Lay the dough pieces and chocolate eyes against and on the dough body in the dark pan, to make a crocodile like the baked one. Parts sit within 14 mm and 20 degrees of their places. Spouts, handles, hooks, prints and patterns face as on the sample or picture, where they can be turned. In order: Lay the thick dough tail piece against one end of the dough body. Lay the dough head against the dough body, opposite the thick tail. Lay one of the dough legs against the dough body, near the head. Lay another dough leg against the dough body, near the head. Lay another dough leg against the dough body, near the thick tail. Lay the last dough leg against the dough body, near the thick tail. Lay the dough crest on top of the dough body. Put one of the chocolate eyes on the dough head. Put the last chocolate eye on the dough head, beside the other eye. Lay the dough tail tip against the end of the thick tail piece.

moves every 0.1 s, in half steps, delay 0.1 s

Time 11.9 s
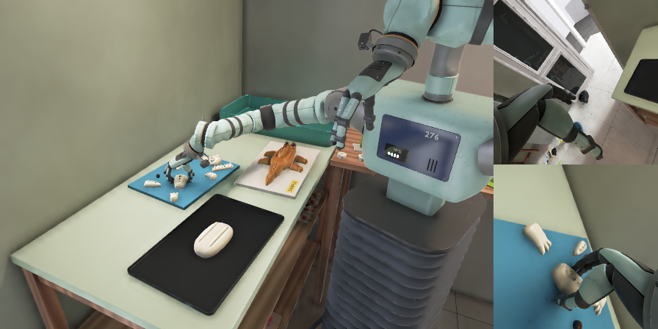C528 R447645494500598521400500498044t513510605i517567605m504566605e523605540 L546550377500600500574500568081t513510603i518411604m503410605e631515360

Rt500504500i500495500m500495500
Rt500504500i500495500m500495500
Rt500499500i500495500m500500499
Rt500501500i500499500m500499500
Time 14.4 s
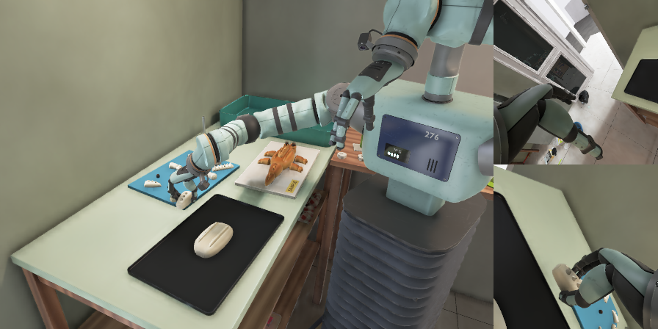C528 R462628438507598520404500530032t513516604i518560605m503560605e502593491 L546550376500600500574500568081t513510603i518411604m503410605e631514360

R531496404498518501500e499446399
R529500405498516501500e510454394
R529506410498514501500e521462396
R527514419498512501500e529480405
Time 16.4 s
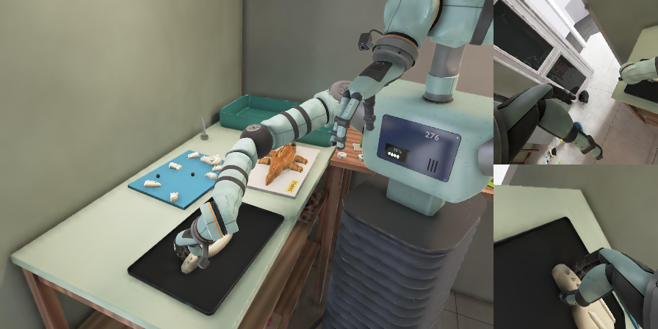C528 R471647405510598518411500546031t513516605i518559605m503559605e510591457 L546550376500600500574500568081t513510603i518411604m503410605e631514360

hold
R503498501
Rt500505499i500498500m500498500
Rt500502500i500499500m500499500
Rt500499500i500501500m500501500
Rt500498500i500501500m500501500
Rt500498500i500502500m500502500
Rt500497500i500503500m500503500
Rt500495500i500507500m500507500
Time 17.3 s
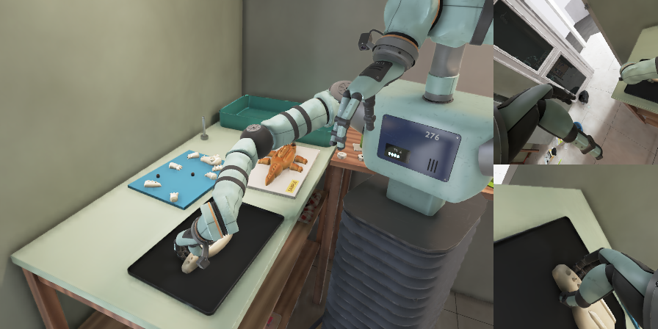C528 R471647405510598518411500546035t512514605i518560605m503561605e510591457 L546550376500600500574500568081t513510603i518411604m503410605e631514360

Rt501490500i500512500m500512500
Rt501488500i500515500m500514500
Rt500491500
Rt500495500
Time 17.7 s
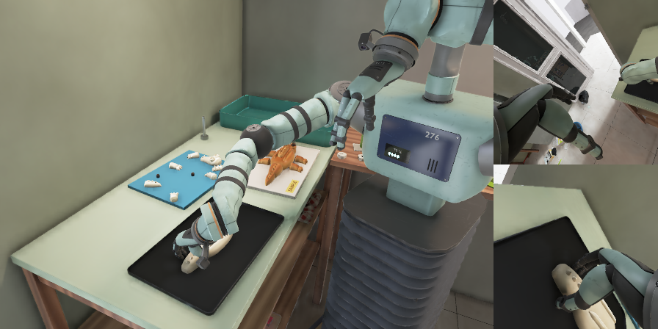C528 R471648405510598518411500546058t513504605i518574605m503574605e510591457 L546550376500600500574500568081t513510603i518411604m503410605e631514360

hold
R503492501m500501500
R503474501
R504454505
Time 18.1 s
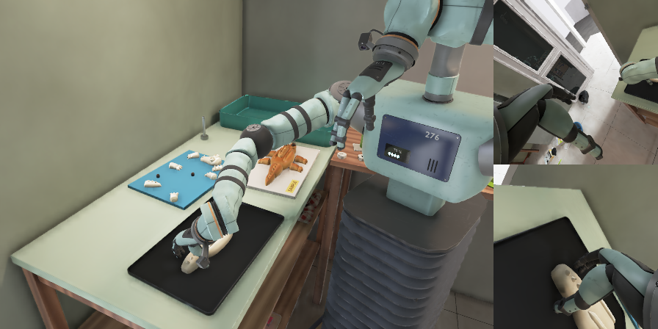C528 R471647405510598518411500546064t513501605i518577605m503577605e510591457 L546550376500600500574500568081t513510603i518411604m503410605e631514360

R505438522501496502500
R503432542501492502500
R503446568500482500500
R502464588501470497500
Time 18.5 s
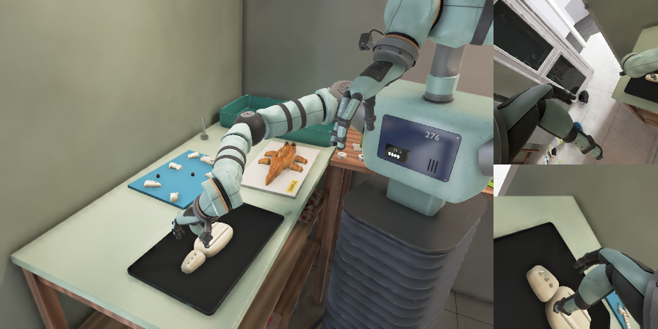C528 R471634411508598518409499542064t513501605i518577605m503577605e505585464 L546550376500600500574500568081t513510603i518411604m503410605e631514360

R502478597501466497500
R503488599502464499500
R504494598502464499500
R504496596502464499500
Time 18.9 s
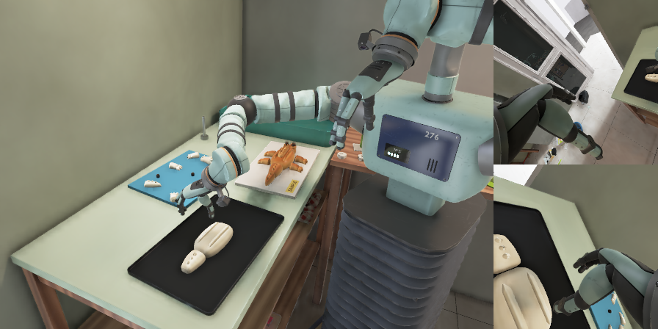C528 R471630432503598520401500516065t513501605i518577605m503577605e500582491 L546550377500600500574500568081t513510603i518411604m503410605e631514360

R504496596502464499500
R504498598499466498500
R504498598499466498500
R504496596502464499500
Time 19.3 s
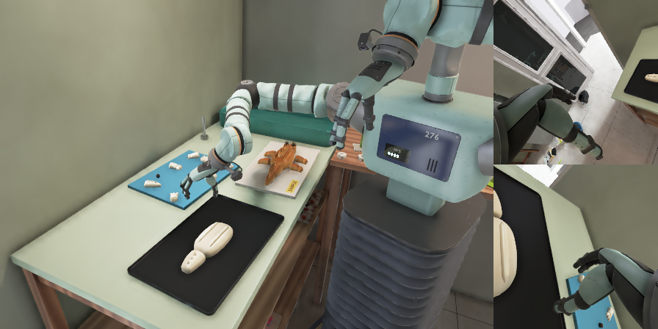C528 R471631457497598520401500485065t513501605i518578605m503577605e507574525 L546550377500600500574500568081t513510603i518411604m503410605e631515360

R503496594502464499500
R503496594500466500500
R505496594500466500500
R505496594500464500500
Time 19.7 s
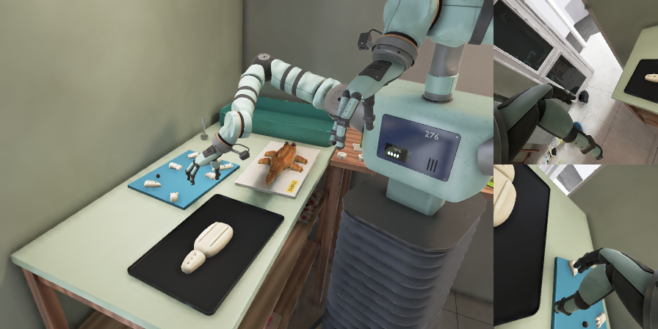C528 R471631475492598519407500462065t513501605i518578605m503577605e517560539 L546550377500600500574500568081t513510603i518411604m503410605e631515360

R504496596499464498500
R503496594499464498500
R503496594499464498500
R505496595499466498500
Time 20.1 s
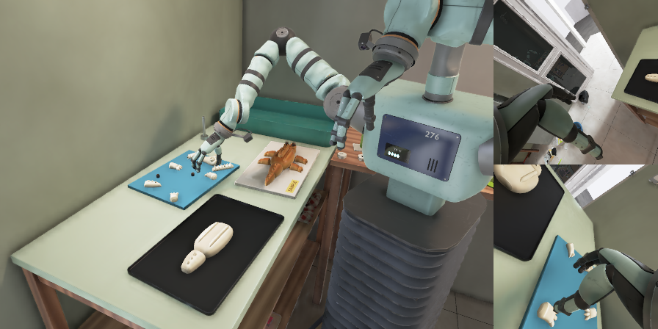C528 R471631499486598517424500435065t513501605i518578605m503577605e534536543 L546550377500600500574500568081t513510603i518411604m503410605e631515360

R505496594498466501500
R505498594498466501500
R505500594499466498500
R504500587499470498500
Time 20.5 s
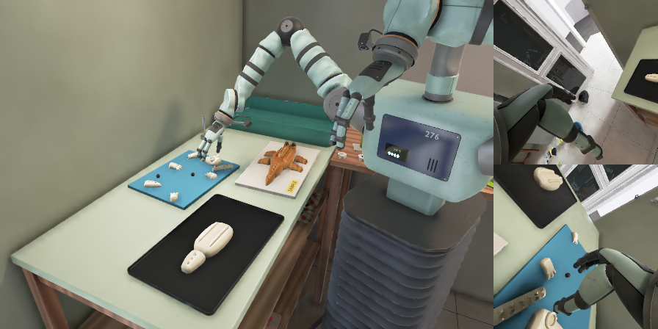C528 R472630518483598512441500419065t513501605i518578605m503577605e537532541 L546550377500600500574500568081t513510603i518411604m503410605e631515360

R505504569500482500500
R504506550500492500500
R505504526500496500500
hold
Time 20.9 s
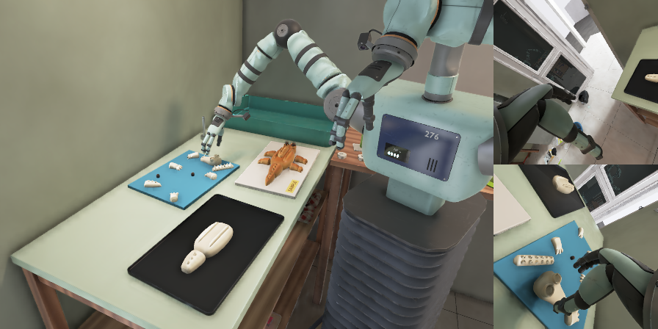C528 R472632532482598510452500412065t513501605i518578605m503577605e536534542 L546550377500600500574500568081t513510603i518411604m503410605e631515360

hold
hold
hold
R503496501
R503508501t500504500i500495500m500495500
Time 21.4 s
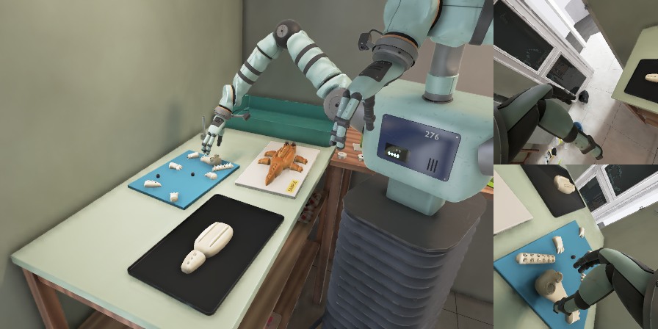C528 R472632532482598510452500412065t513501605i518578605m503577605e536534542 L546550376500600500574500568081t513510603i518411604m503410605e631515360

R503528501
R500540500500498500500i500495500m500495500
R502542499t500504500i500495500m500495500
R503536501t500504500i500495500m500495500
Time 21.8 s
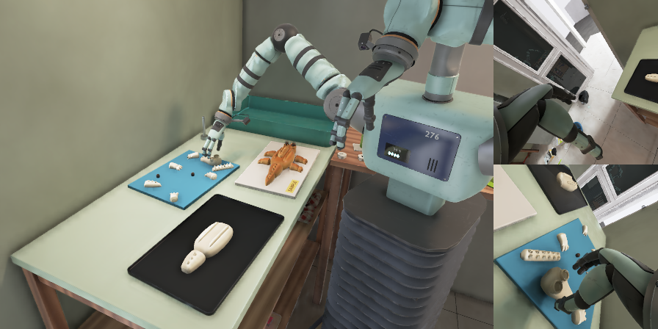C528 R472639532482598510453500412056t513504605i518573605m503573605e532540544 L546550377500600500574500568081t513510603i518411604m503410605e631515360

R502526499t500504500i500495500m500495500
R504514498t500504500i500495500m500495500
Rt500504500i500501500m500495500
Rt500504500i500501500m500495500
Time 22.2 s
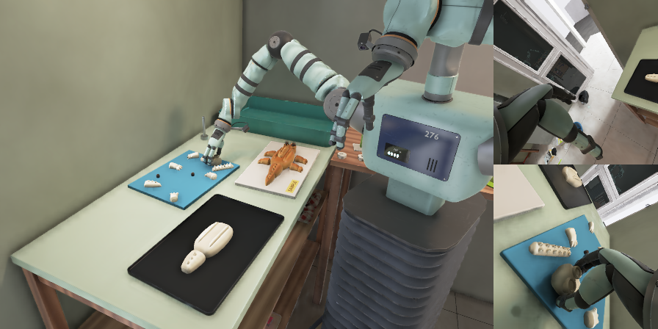C528 R472645532482598510453500412047t513508605i518568605m503567605e531543545 L546550376500600500574500568081t513510603i518411604m503410605e631515360

Rt500499500i500501500m500495500
R503498501t500502500i500498500m500499500
Rt500506500i500495500
Rt500508500i500495500
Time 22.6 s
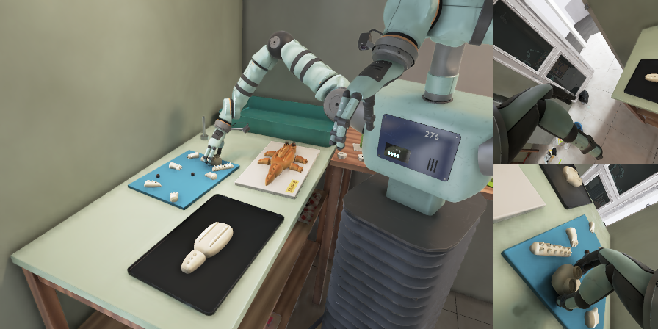C528 R472645532482598510453500412046t513508605i518569605m503564605e531543545 L546550377500600500574500568081t513510603i518411604m503410605e631515360

Rt500508499m500498499
Ri500495499m500497499
R502490499
R502474499m500497500
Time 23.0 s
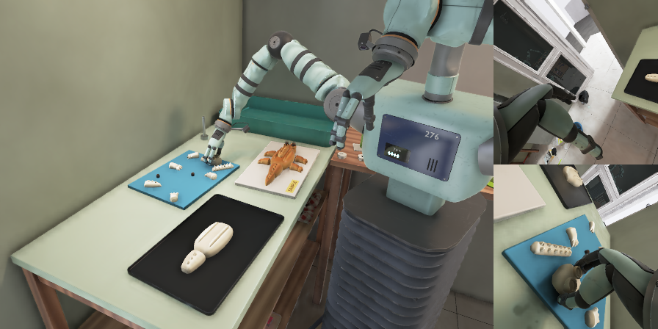C528 R472645532482598510453500412042t513511604i518567605m503564605e531542545 L546550377500600500574500568081t513510603i518411604m503410605e631515360

R504456494i500496500
R504438483500504500500
R502436464500512500500t500507499i500495500m500497499
R505450444500524500500
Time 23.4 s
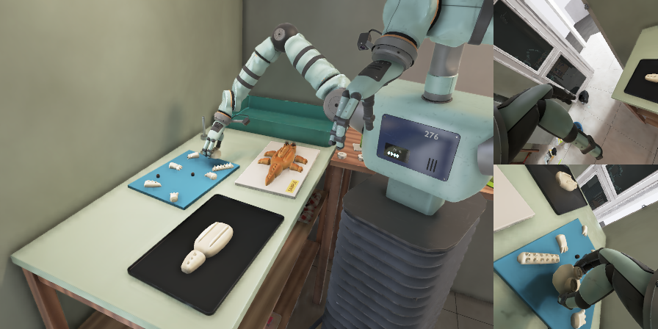C528 R472633528482598511449500414041t513511604i518566605m503563605e535534542 L546550377500600500574500568081t513510603i518411604m503410605e631515360

R504466433500534500500
R505478429498536501500
R505488429498536501500
R508492432500536500500
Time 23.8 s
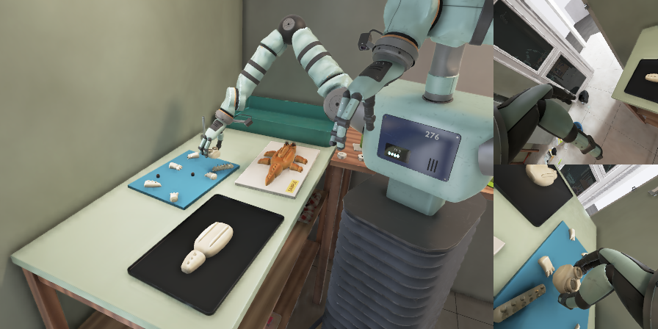C528 R472629515485598514430500428039t513512604i518565605m503562605e539530541 L546550376500600500574500568081t513510603i518411604m503410605e631515360

R510494431500536500500
R510494431500534500500
R512496430500536500500t501507500i500495500m500496500
R512496430501536502500
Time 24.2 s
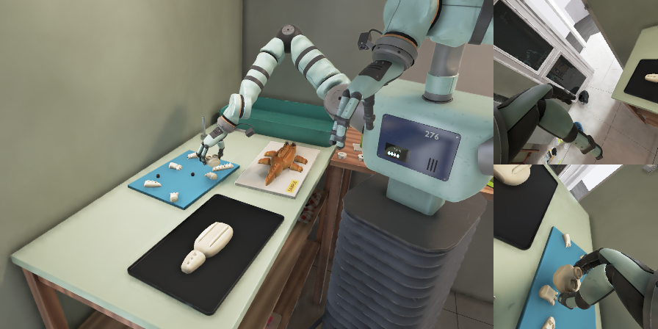C528 R474629497491598518411501453038t513513604i518565605m503562605e535540547 L546550377500600500574500568081t513510603i518411604m503410605e631515360

R514494431501536502500
R518496434501536502500
R520496433501536502500
R520496435500536500500
